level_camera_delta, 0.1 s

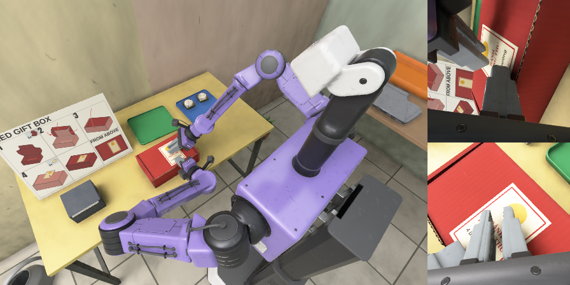R -154 841 590, -70 71 -11, -15 0 99, 14. L -116 852 538, -58 40 71, 25 92 -31, 0. Base. Camera 940, 3 80 60, 100 -4 0

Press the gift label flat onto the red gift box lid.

R529466521500500500502 L470472483499500500515 B500500500
